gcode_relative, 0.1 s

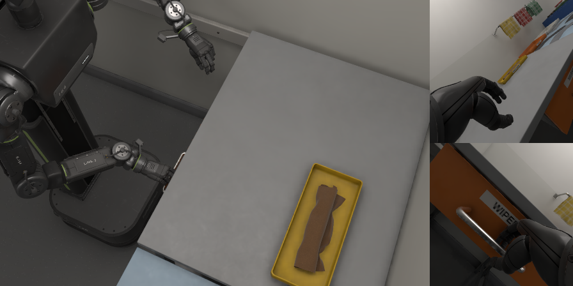R 406 -29 735, 50 4 -86, 86 8 50, 24, tips 13 19 104, 20 56 105, 5 55 104, -8 34 51, -18 34 45. L 388 286 968, 40 -19 -90, -81 38 -44, 30, tips 13 -18 104, 20 -61 105, 5 -61 105, -8 -34 55, -18 -32 50. Base. Camera 806 -530 2172, -20 42 -88, 91 42 -1

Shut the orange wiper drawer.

T1 G91 G1 X0.0 Y0.0 Z0.0 A0.0 B0.0 C0.0 S29.9
T1 M100 (thumb) 0.0 2.5 -0.9
T1 M100 (middle) -0.2 1.9 0.8
T1 M100 (ring) 0.1 0.1 1.6
T1 M100 (little) 1.5 -1.1 2.3
T2 G91 G1 X0.1 Y-0.3 Z0.1
